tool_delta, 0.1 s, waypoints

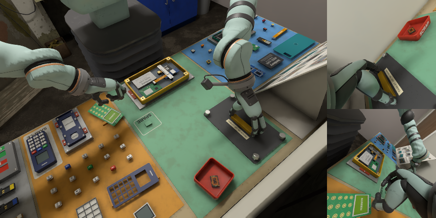R -185 429 353, 0 100 0, 94 0 34, 11, tips 15 23 90, 14 56 92, 5 36 62. L 184 482 293, 0 100 0, -57 0 82, 69, tips 13 1 105, 17 -80 105, 3 -81 106. Base. Camera 500, -7 80 59, 100 9 0

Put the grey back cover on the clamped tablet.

R500500501500500500499t500500500i500500500m500500499 L500500498500500499486t501472498i499520500m500511499 B500500500
